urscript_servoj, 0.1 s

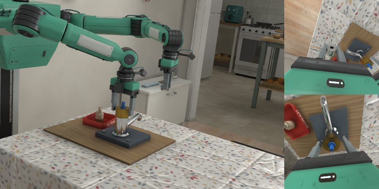R joints 101 5 -118 62 -67 72 140, 708 0 133, 0 0 -100, 100 1 0, 76. L joints 95 32 -95 67 95 -90 -129, 738 255 201, 0 0 -100, 29 -96 0, 33. Torso joints 568. Base. Camera 1609 -1141 595, -56 79 -26, 79 60 10
servoj([1.7643, 0.0805, -2.0645, 1.0824, -1.1611, 1.2533, 2.4480]) # right
rq_move(80) # right
servoj([1.6621, 0.5658, -1.6575, 1.1760, 1.6504, -1.5657, -2.2436]) # left
rq_move(179) # left
set_torso([0.568])
set_base([0.000, 0.000, 0.0000])

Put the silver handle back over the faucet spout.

servoj([1.7392, 0.0913, -2.0142, 1.0793, -1.2111, 1.2832, 1.9610]) # right
rq_move(255) # left
set_base([0.000, 0.000, 0.0003])
